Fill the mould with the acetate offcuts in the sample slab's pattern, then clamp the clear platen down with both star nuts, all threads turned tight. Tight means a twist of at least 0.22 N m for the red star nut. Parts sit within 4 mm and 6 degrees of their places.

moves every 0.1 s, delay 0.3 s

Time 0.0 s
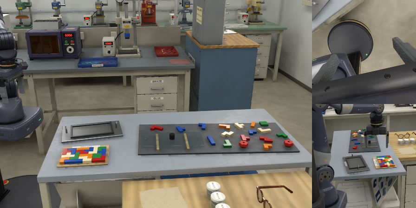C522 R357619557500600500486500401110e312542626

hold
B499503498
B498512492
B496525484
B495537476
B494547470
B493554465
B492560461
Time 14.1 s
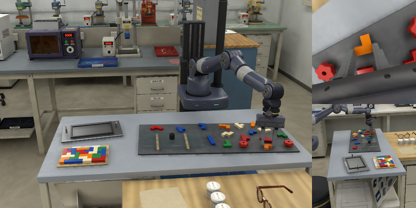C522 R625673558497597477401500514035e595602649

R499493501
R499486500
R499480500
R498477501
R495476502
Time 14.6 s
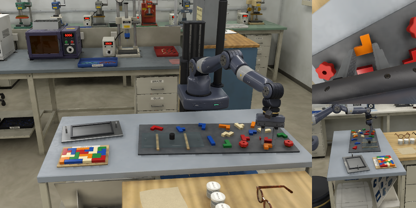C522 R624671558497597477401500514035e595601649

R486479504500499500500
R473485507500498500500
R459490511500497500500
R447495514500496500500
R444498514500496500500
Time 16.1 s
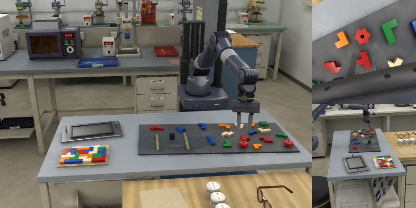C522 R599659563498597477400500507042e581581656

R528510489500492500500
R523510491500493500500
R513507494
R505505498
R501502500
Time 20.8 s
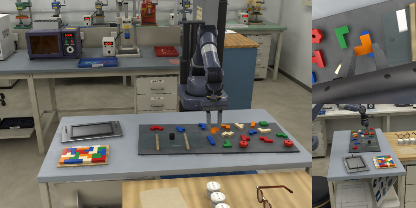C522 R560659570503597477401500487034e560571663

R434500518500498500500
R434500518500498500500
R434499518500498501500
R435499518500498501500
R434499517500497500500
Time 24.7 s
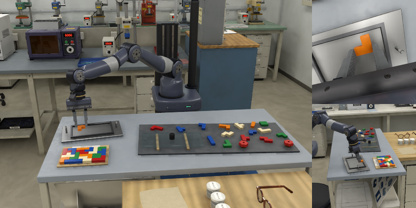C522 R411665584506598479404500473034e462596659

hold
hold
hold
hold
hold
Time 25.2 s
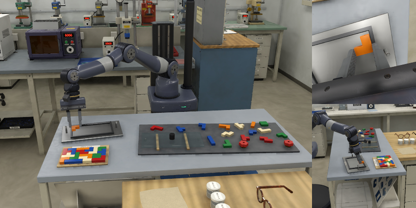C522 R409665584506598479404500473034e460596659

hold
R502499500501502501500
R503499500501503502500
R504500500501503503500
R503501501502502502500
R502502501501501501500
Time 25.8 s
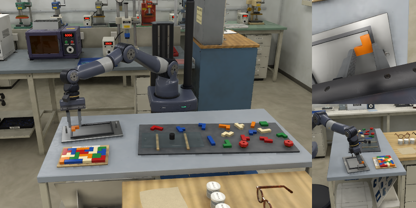C522 R409665584505598479403499475034e461595659

R501503501
R501503501
R500504501
R500504501
R500504501
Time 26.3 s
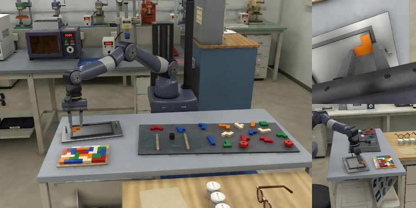C522 R410667583502598481403497477034e462594659

R501503501
R501503501
R501503500
R501504501
R500503501
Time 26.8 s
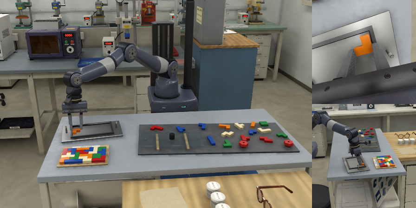C522 R409669584502598481403497477034e462594658

R500502501
hold
hold
hold
R501499501500501500510
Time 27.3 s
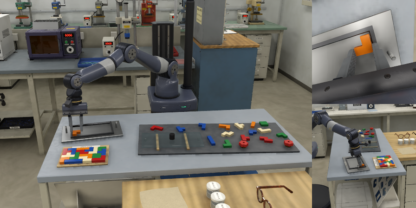C522 R409671584502598481403497477034e461595658

R501499501500501500505
R500499500
R500499500
R501498501
R501495501
R501491501500499500500
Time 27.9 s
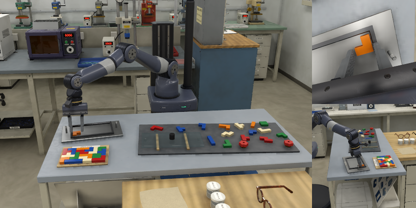C522 R409671583502598481402497478039e461595658

R504486501
R510483502500498500485
R523484505501494500500
R537486507502490500500
R552491509503487501500
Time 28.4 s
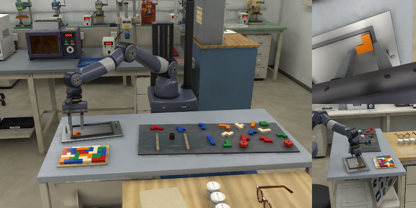C522 R411667584502598481403497477039e463592659

R561496510504485501500
R565498511504484501500
R566499512503483501500
R566499512503483501500
R566499511504484501500
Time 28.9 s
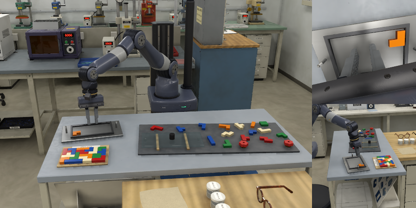C522 R436663588504599487410498456024e478573663

R566499511504483502500
R565500512504483502500
R565500512503483502500
R564502511503484502500
R559504510503485502500
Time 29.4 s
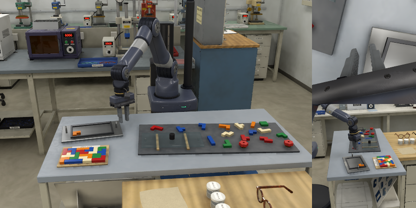C522 R471663595503600494429498430024e497561668

R550506509502487501500
R535507507501491501500
R521507504501495500500
R510506502
R503504501500499500500
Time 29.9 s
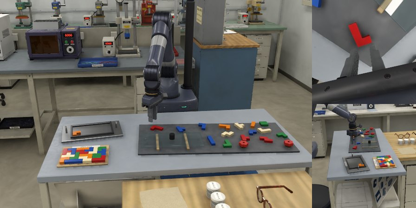C522 R502665601500600499451499413024e510557670

hold
hold
hold
hold
R499500500
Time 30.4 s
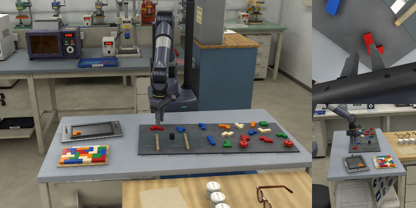C522 R506667602499600500454500411024e511558669

R498500500
hold
R499499501
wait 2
R499500500
R499501498
R498502496
R498503495500501500500
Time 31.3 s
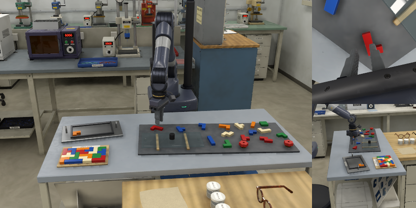C522 R506668602499600500454500411024e511558669

R498505496
R498506497
R499507498
R500507500
R500506501
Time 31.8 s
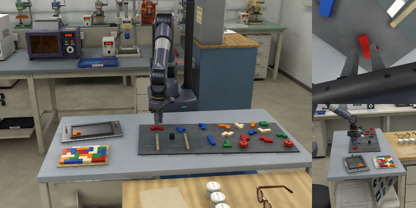C522 R505670599499600500453500412024e511560666

R500505501
R500503501
R500502501
hold
hold
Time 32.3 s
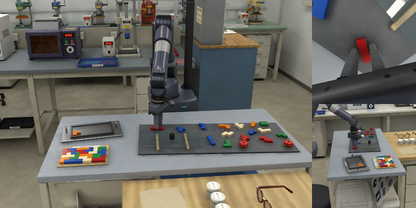C522 R505673599499600500453500412024e510561664

R500499500500501500488
hold
hold
hold
hold
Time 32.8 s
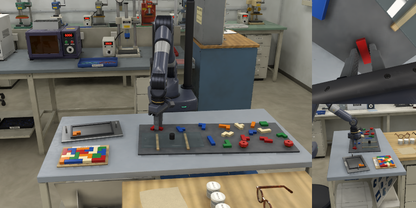C522 R505674599499600500452500412020e510562664

R499499501500500500495
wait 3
R500495501
R500490501
R500483501
R500479501
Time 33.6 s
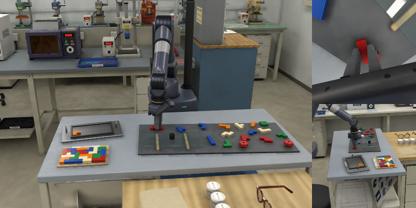C522 R505673599499600500452500412016e510561664

R498477500500502500500
R494478499500505500500
R486483498500515500500
R477488497500525500500
R466494495500536499500
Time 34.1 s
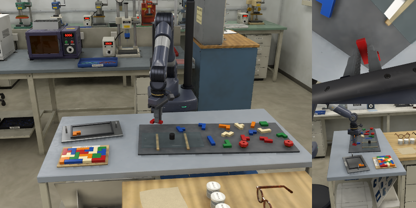C522 R504663599499600500450500413016e511558668

R459498493500545500500
R455500492500549500500
R455500493500549500500
R454499493500551500500
R454499493500551501500
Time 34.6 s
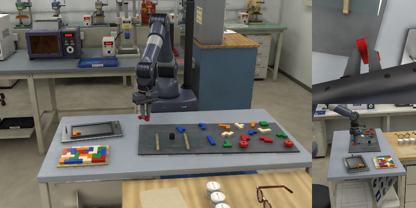C522 R485659595500600500406500467016e502561667

R454500493500550501500
R455501493500550500500
R455503492500550500500
R457505493500547501500
R464509494500540501500
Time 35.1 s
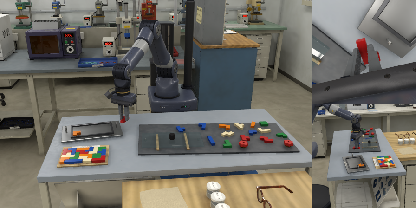C522 R460659590501600500419501559016e490568662

R473511496500531501500
R484512498499519500500
R492511500499510500500
R497508500
R500506500
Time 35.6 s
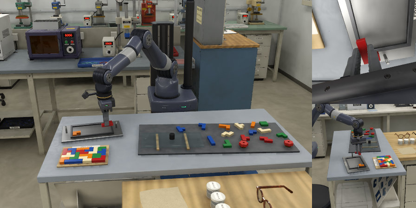C522 R443665586501600500472500596016e480578657

hold
hold
hold
hold
hold
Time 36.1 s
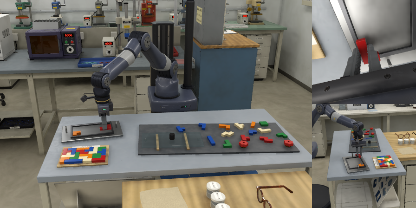C522 R442668586500600499475501597016e480580656

R501499501
hold
R501499501
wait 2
R500500501
R500502501
R500503502
R500503502
R500503501
R501504501
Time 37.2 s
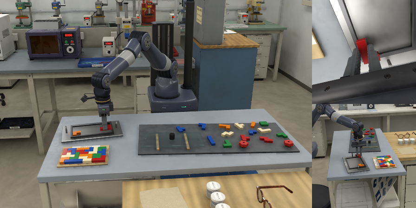C522 R442669586501600499475501597016e480580656

R501503501
R500503501
R500503500
R500503500
R500502501
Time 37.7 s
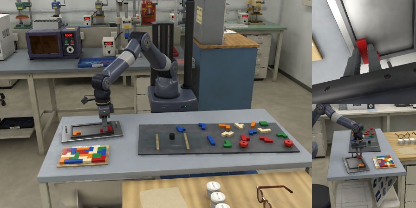C522 R442671586501600499475501597016e479581656

R500501501
hold
hold
R501499501500500500510
R501499501500500500505
hold
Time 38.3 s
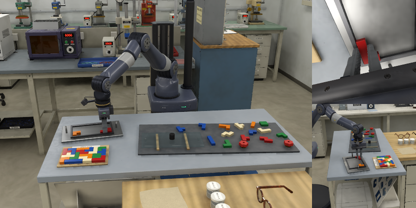C522 R442672586501600499475501597016e479581655

hold
R500497501
R500493501
R502488501500499500500
R505483501500497500500
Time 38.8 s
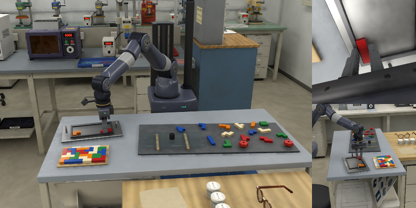C522 R442672586501600500475501597021e479581655

R514480500500491500521
R527481500501482499500
R543485501501472498500
R556491501501463498500
R564494501502457498500
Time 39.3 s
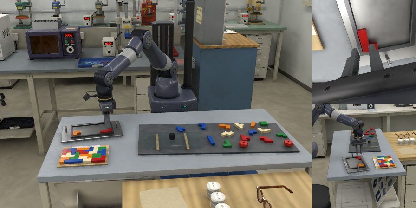C522 R449664586501600500461500592030e483576657

R567497501503455498500
R568499501503454498500
R568500501503454498500
R567500502503454499500
R566499501503454499500
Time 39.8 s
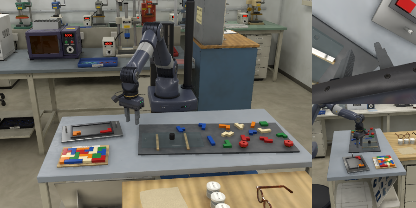C522 R483661587502600506407499537042e500568659

R566499501503454500500
R566499501503455500500
R566499500503455501500
R565500499502455501500
R566500499502454502500
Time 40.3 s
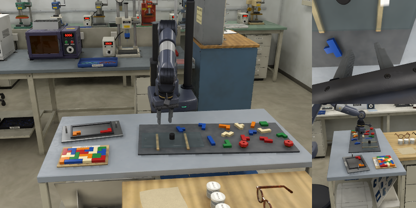C522 R520661588494599511412500452042e519566658

R565499499502454502500
R565499499501454502500
R565499498501454502500
R567499498500454502500
R566500498499455502500
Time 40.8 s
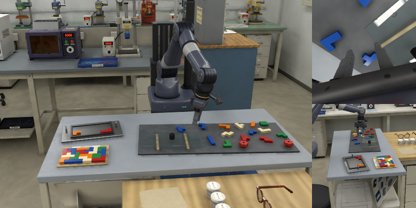C522 R556661588482598504480500402042e538570658

R567499498499454502500
R567499497499454502500
R567500497498454502500
R568499497497454501500
R569500498497454500500
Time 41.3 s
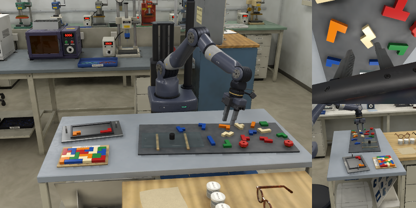C522 R593661588481597486563501422042e557577661

R569501498497454500500
R566504498497457500500
R561507499497460499500
R549508499498467499500
R533508499499477499500
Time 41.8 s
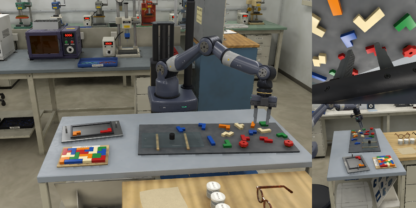C522 R631662587498596471600501497042e573591662

R518508500499487499500
R507505500
R501502500500499499500
R499501500
hold
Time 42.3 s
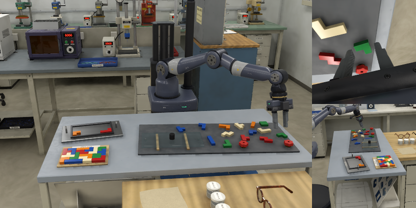C522 R648667587510595471594501534042e579604661

hold
hold
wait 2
R497498501
hold
hold
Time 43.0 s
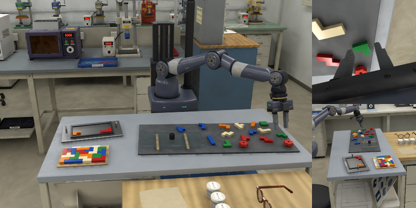C522 R648667587510595471594500534042e579604661

hold
R499499499
R498500498500499500500
R498501496
R498502495499499500500
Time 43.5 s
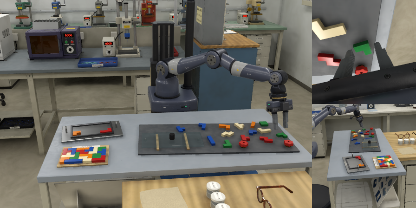C522 R647667587510595471594500534042e579604661

R498505496500499500500
R498506497500499500500
R498507498
R498507500
R499506501
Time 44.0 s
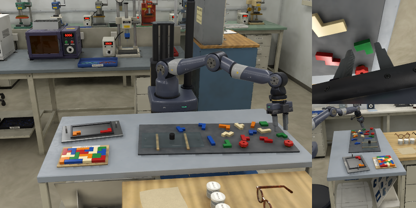C522 R647670584511595471593500536042e579607659

R499504501
R499503501
hold
hold
R499499501500500499488
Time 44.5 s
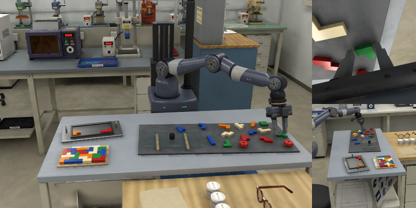C522 R647673584510595471593501536042e579608659

hold
hold
hold
hold
R499499500500500500495
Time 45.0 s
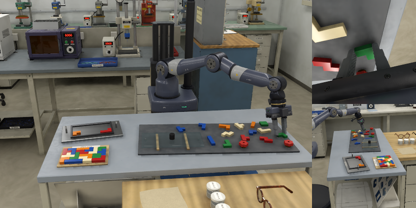C522 R647673584511595471593500536035e579608659

hold
R499499501
hold
R499498501
R499494501
R499489501
R499483501
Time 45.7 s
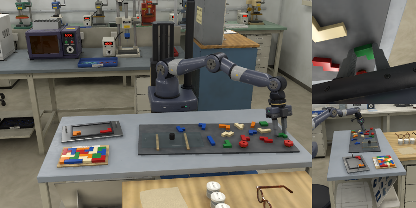C522 R647673584511595471593500536035e579608659

R499478501
R496476501500502500500
R491477502500505500500
R478481502500513500500
R463488504500522500500
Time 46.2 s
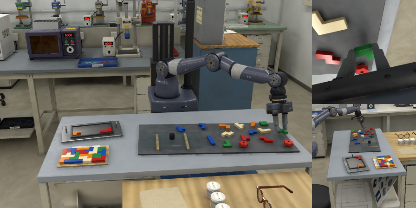C522 R647666584511595471594500535035e578606659

R447493506500532500500
R436496508500539501500
R430498510500543501500
R429499510500544501500
R429499510500545501500
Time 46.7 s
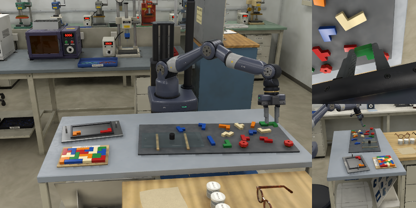C522 R628659585499595469600500496035e569585663

R429499511500545501500
R429499512500545501500
R429499512500545500500
R430499512501546500500
R431499511501545500500
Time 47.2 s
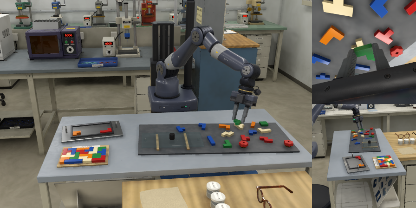C522 R590659590476595480564499423035e555572665

R431499511500545501500
R432499512500545501500
R434499512500545500500
R435499511500544500500
R435499511500544500500
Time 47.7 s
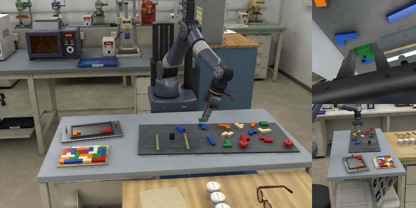C522 R552659595469595505484500401035e538566662

R435499511500544500500
R435499511500545500500
R435499510500545500500
R436499509501544500500
R437499508500544501500
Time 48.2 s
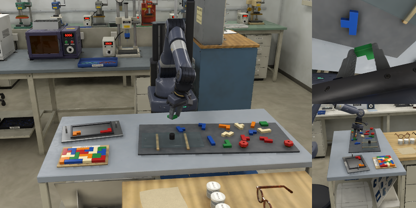C522 R516659600484595526415500447035e517565660

R437499508500543501500
R437500508500543500500
R437500507500544500500
R436500506500544501500
R437502506500543501500
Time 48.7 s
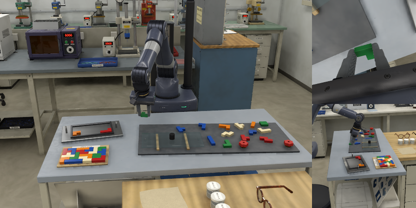C522 R481659603509595530404500528035e495568660

R440505505500541500500
R448509504500535500500
R460512503500527501500
R477512502499517501500
R490511502499508501500
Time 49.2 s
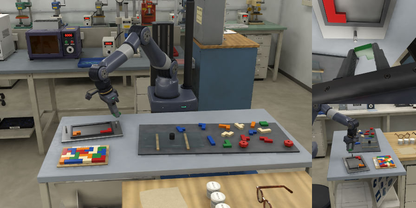C522 R450660605527595516449500586035e477575662

R497509501
R499506500
R501503500
R501500501
hold
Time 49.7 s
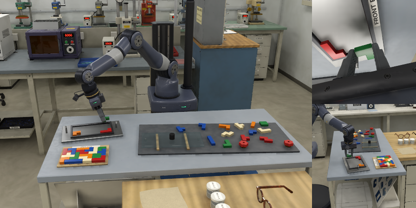C522 R437667606530595507475501597035e469580663

hold
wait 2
R502499501
hold
R502500500
hold
